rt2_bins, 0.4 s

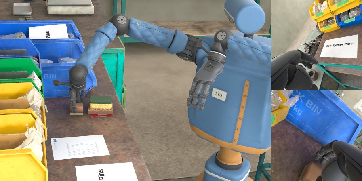R 410 -598 40, -1 0 -100, -79 -61 0, 67, tips 17 4 124, 27 89 125, 6 88 125, -16 89 121. L 432 -14 275, 0 0 -100, -100 0 0, 96, tips 17 13 122, 29 -106 123, 6 -107 125, -18 -107 121. Camera 1766 527 980, -77 -46 -44, -54 84 6

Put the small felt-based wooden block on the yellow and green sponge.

0 128 128 120 127 128 126 157 128 135 128 127 118 128 128 117 128 129 117 128 128 128 128 128 128 128 0 128 128 128 128 128 128 128 128 128 128 128 128
